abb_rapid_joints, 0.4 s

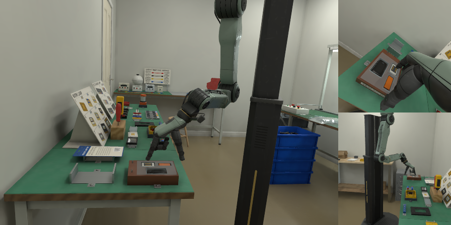R joints -80 -20 115 -29 -72 54, 219 310 68, -1 0 -100, 87 49 -1, 79, tips 21 -12 148, 20 122 149, 8 52 89, -14 48 80. Torso joints 809. Base. Camera -103 1101 410, 36 -91 -19, -92 -38 6
MoveAbsJ [-79.6,-20.3,114.9,-28.8,-71.5,54.0], vmax, fine, tool0;
g_MoveTo 79.5;
Set_thumb [21.2,-11.6,148.0];
Set_index [19.8,122.1,149.4];
Set_middle [8.3,52.0,89.2];
Set_ring [-13.7,48.4,80.0];
Set_torso [809.1];
Set_base [0.0,0.0,0.0];

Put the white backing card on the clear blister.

MoveAbsJ [-79.3,-20.4,116.7,-28.4,-72.7,52.7], vmax, fine, tool0;
g_MoveTo 76.9;
Set_thumb [19.9,-9.0,148.5];
Set_index [19.7,118.6,149.9];
Set_middle [8.3,52.0,89.3];
Set_ring [-13.7,48.4,80.1];
